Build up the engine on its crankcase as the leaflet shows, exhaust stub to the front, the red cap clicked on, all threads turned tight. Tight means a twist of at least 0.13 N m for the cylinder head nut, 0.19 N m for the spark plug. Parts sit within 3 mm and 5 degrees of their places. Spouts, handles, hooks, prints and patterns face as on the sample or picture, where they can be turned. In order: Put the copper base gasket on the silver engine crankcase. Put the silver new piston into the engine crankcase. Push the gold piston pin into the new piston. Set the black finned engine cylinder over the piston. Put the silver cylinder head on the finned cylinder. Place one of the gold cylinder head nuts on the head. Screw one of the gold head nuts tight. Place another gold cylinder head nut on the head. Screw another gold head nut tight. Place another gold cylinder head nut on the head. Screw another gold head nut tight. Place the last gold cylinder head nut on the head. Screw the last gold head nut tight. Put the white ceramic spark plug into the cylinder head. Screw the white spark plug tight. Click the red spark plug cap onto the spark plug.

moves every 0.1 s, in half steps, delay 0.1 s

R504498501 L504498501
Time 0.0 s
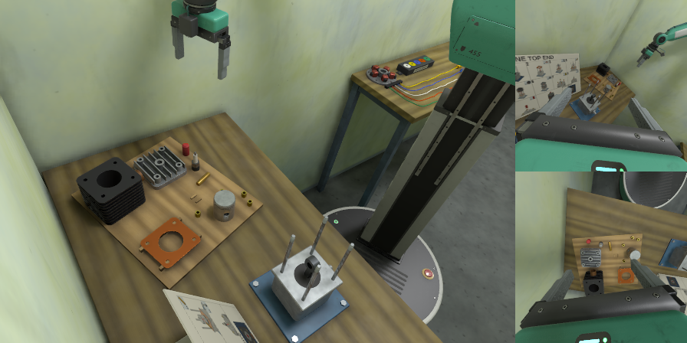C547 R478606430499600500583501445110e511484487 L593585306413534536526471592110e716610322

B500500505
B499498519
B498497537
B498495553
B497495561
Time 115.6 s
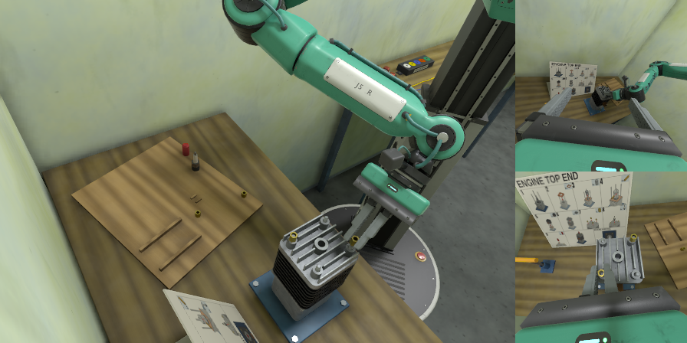C547 R553627335453577456432500573012e505563412 L631558298406534509499471596110e744583349

R501510503
R501508503
R499510502
hold
hold
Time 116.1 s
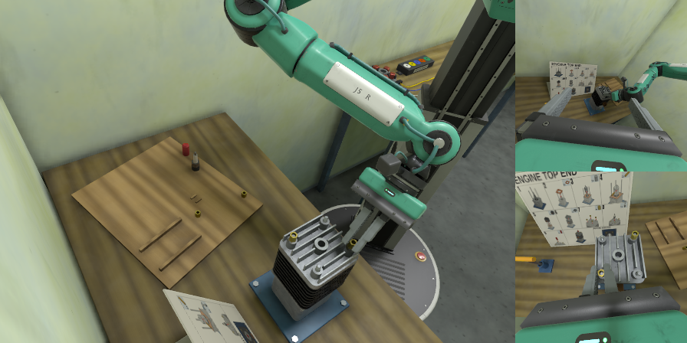C547 R553630335453577456432500573012e506564412 L631558298406534509499471596110e744583349

R500500500499500502500
hold
hold
R500500500500500500515
hold
hold
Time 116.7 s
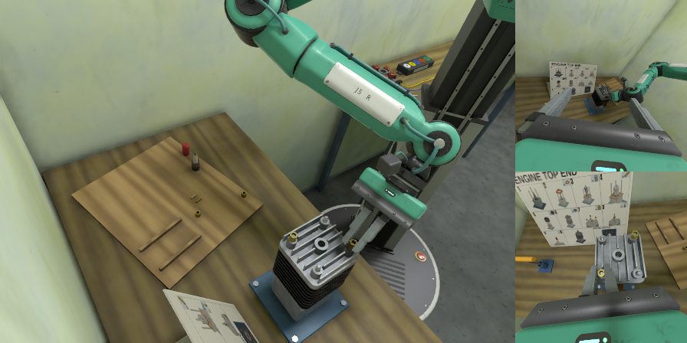C547 R553630335453577456432500573022e506564412 L631558298406534509499471596110e744583349

hold
R500498504501500498500
R502498505507500492500
R502498505517500483500
R503500503527500474500
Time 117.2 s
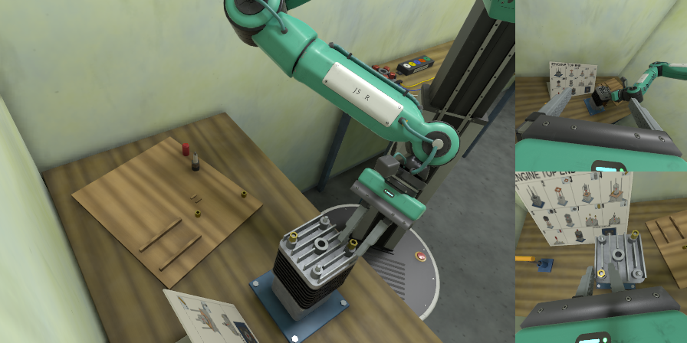C547 R553630335456580459432500573027e505563412 L631558298406534509499471596110e744583349

R502502505532500467500
R504500506532500465500
R504500506532500465500
R505500504529500468500
R505502504526500471500
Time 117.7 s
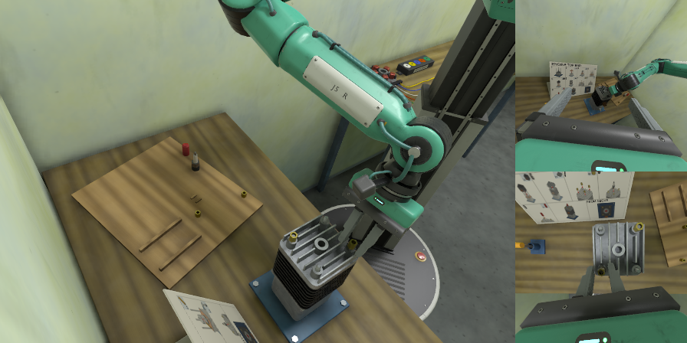C547 R553631336483597485432499573027e502558411 L631558298406534509499471596110e744583349

R505500504523500474500
R503498503519500479500
R501498503511500489500
R501500503
hold
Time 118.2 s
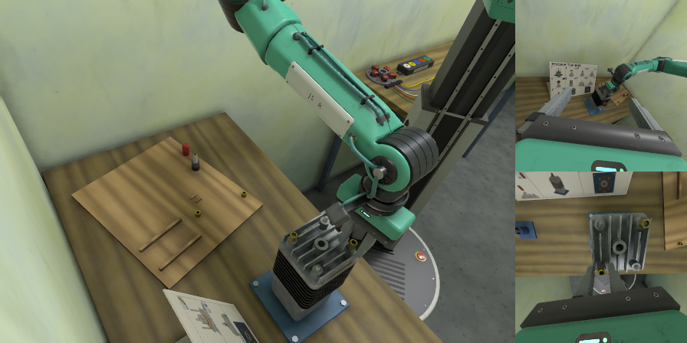C547 R554631336500600500431500573027e502557410 L631558298406534509499471596110e744583349

hold
hold
R500498504500508500500
R502498505500516500480
R502500505500526500500
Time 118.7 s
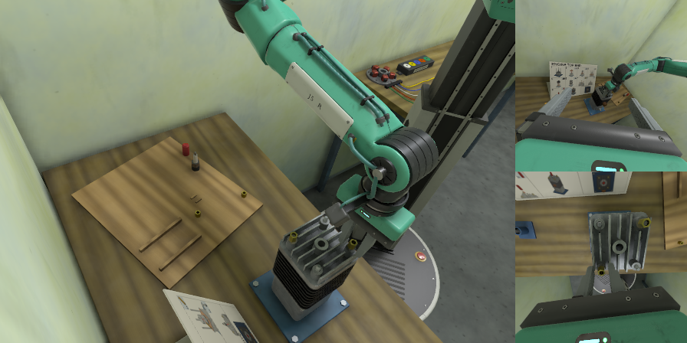C547 R554631336500600500433500574027e502557411 L631558298406534509499471596110e744583349

R503500503500540500500
R501500503500566500500
R501500503500592500500
R501500503502604501500
R501500503502608501500
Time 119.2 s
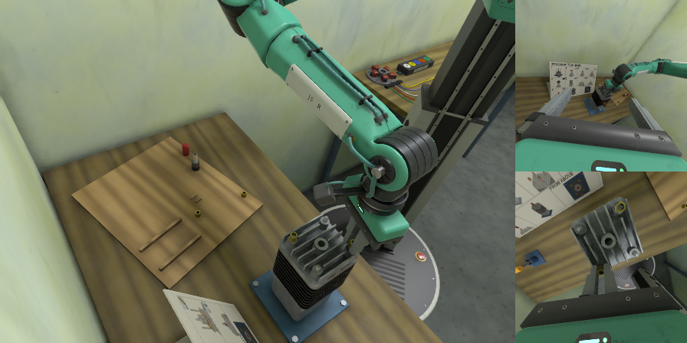C547 R554631336500600500476500597011e503560413 L631558298406534509499471596110e744583349

R501500503500608500500
R501500503500604500500
R501500503502584501500e512518502
R501500503502560501500
R501498503502532501500
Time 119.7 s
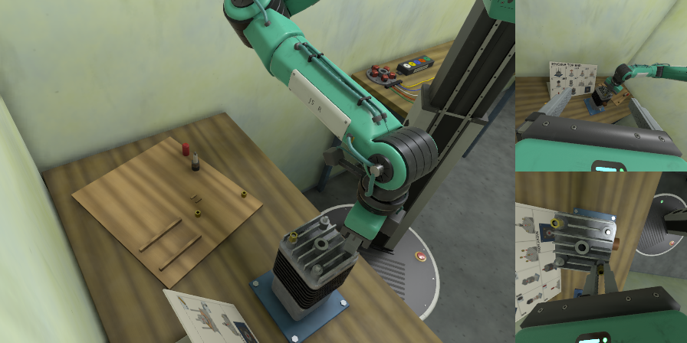C547 R554631336500600499563500578011e507567416 L631558298406534509499471596110e744583349

R502498505500510500510
R501498515500500500505
R496498522
R489498517
R484500509
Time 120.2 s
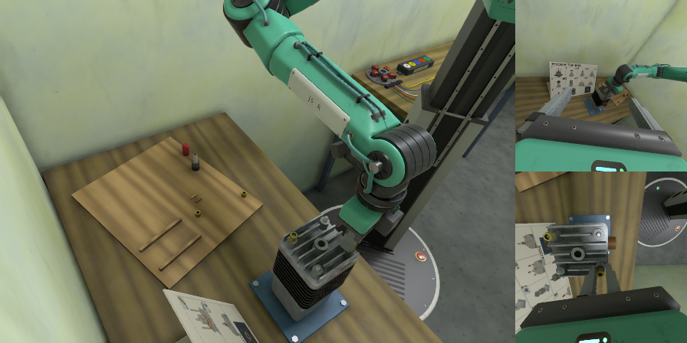C547 R553631338500600499573501568017e506567419 L631558298406534509499471596110e744583349

R495498492
R510498474
R525498469
R530498473
R522498491
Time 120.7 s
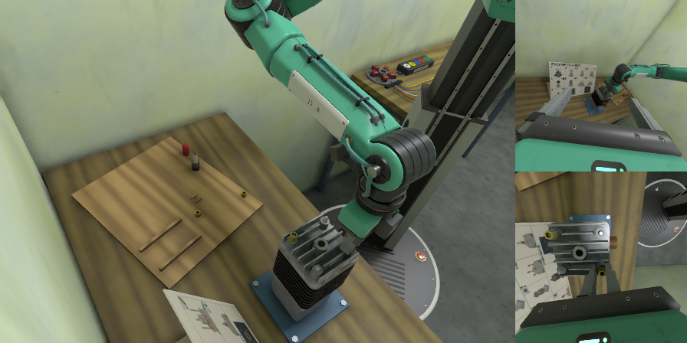C547 R554632336500600500573500569017e508568415 L631558299406534509499471596110e744583349

R511498515
R490498533
R475498538
R472498534
R479498516
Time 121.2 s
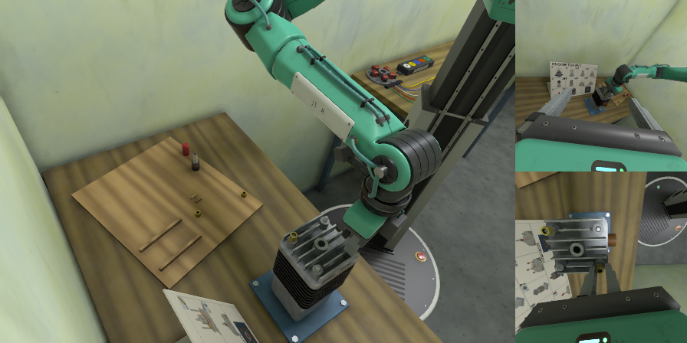C547 R554632337499600499573501569017e507568417 L631558298406534509499471596110e744583349

R495498492
R511498470
R527500469
R529498475
R520498493
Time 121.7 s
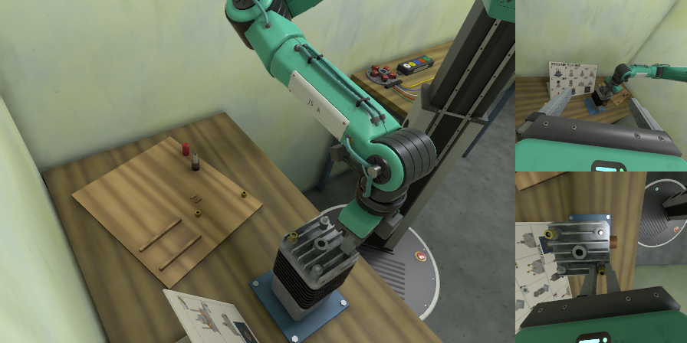C547 R555632335500600500573500569017e509569414 L631558298406534509499471596110e744583349

R511498517
R492498533
R477498538
R473500532
R479500516
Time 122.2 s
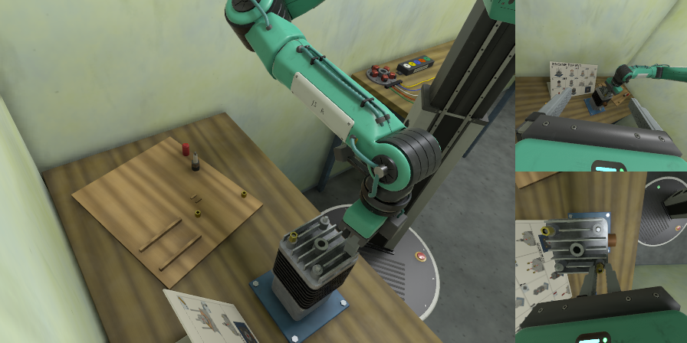C547 R554632337499600499573501569017e507568417 L631558298406534509499471596110e744583349

R495500492
R511498472
R525498469
R529498475
R520498493
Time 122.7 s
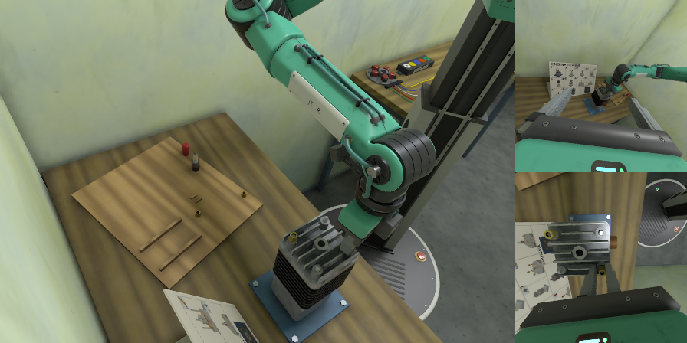C547 R554632336500600500573500569017e508568415 L631558299406534509499471596110e744583349

R510498514
R490498533
R477498538
R475500531
R481500516
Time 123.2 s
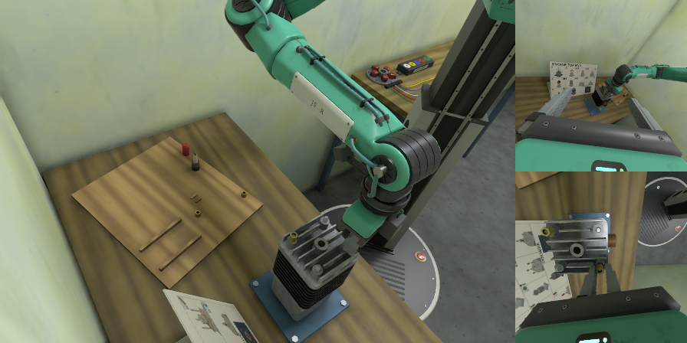C547 R553632338499600499573501569017e506567419 L631558298406534509499471596110e744583349

R495498492
R509498471
R525500469
R529500475
R520498493
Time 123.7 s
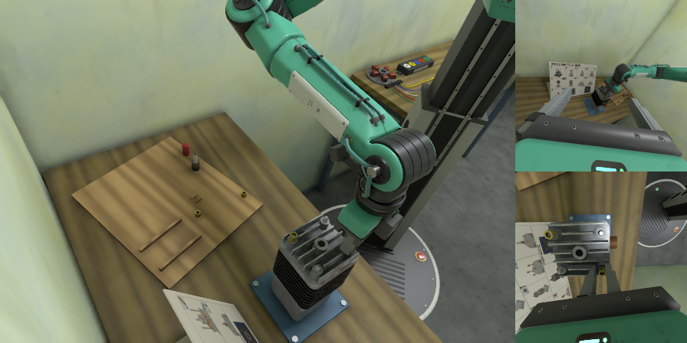C547 R554632336500600500573500569017e508568415 L631558299406534509499471596110e744583349

R510498514
R492498533
R478498536
R475500531
R482498514
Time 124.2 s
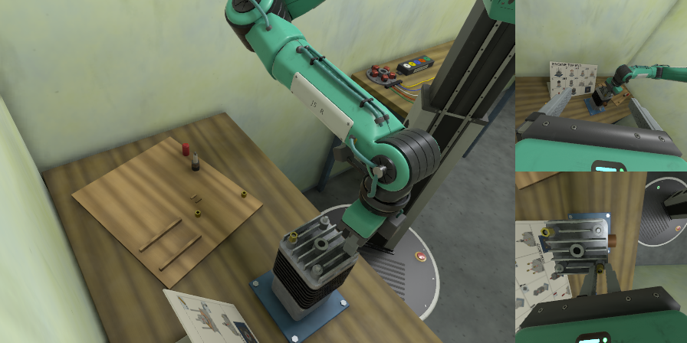C547 R554632337499600499573501569017e507568418 L631558298406534509499471596110e744583349

R495498492
R509500471
R525500469
R529500475
R522498493
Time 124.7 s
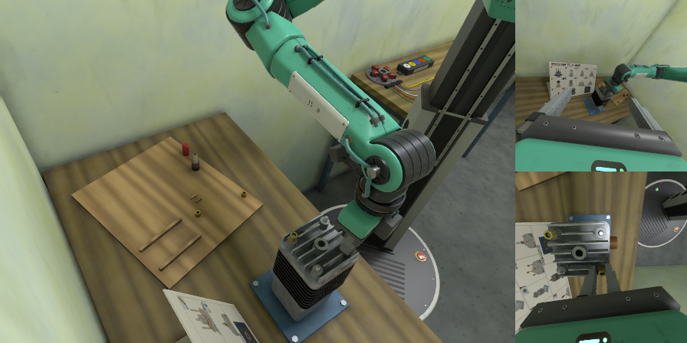C547 R555632335500600500573500569017e509569414 L631558299406534509499471596110e744583349

R511498515
R490498533e484488520
R475498538
R473498532
R481498516
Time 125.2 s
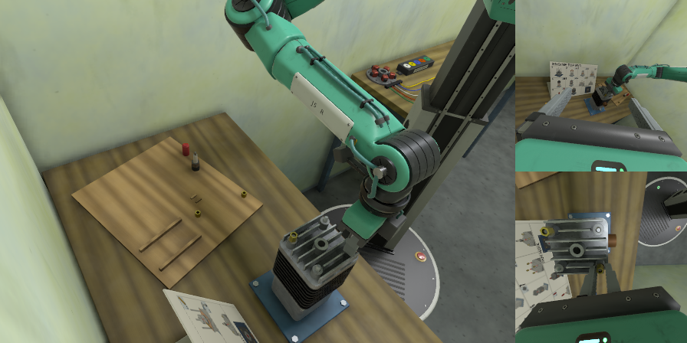C547 R554632337499600499573501569017e506567417 L631558298406534509499471596110e744583349

R495498492
R509500469
R525500467
R530498473
R520498482
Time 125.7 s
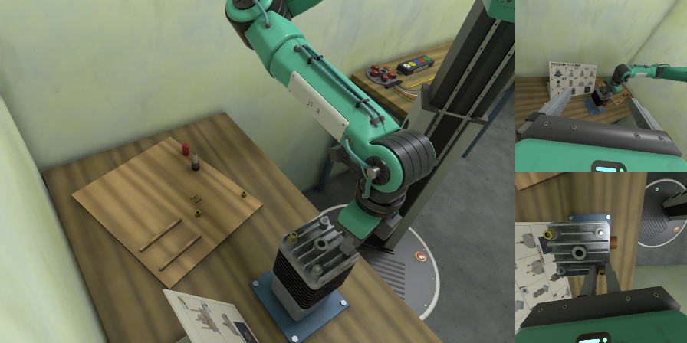C547 R554632336500600500573500569017e508568415 L631558299406534509499471596110e744583349

hold
hold
hold
hold
hold
